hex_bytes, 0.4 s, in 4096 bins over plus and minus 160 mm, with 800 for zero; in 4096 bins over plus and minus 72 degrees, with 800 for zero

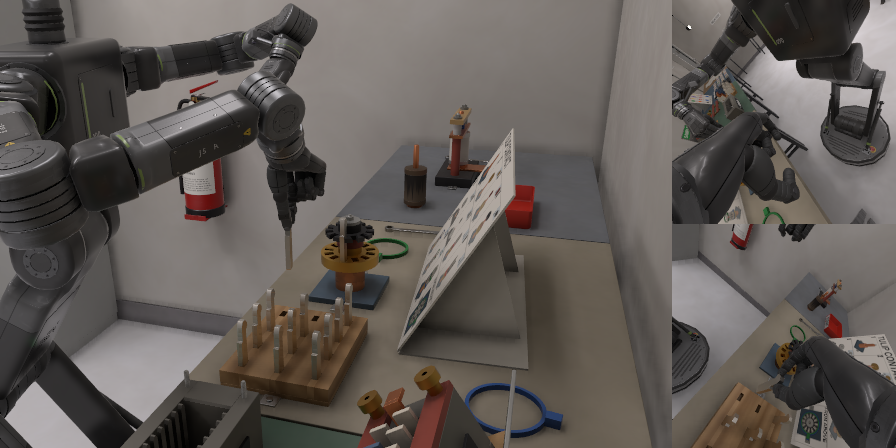R -77 342 929, 0 100 0, 23 0 97, 4, tips 15 32 124, 17 59 126, 7 44 67, -9 40 59, -21 39 53. L -155 278 1314, 0 100 0, 55 0 83, 30, tips 16 -16 107, 16 -78 108, 6 -43 74, -10 -40 66, -21 -39 59. Base. Camera 1430, 0 36 93, 100 1 0

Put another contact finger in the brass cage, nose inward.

520B875537E480564EFFF80C7FC8068008008008018087CE7F480B7F17F98137E77F780F806801803800B0E800800800800800800800800800800800800800800800800800800
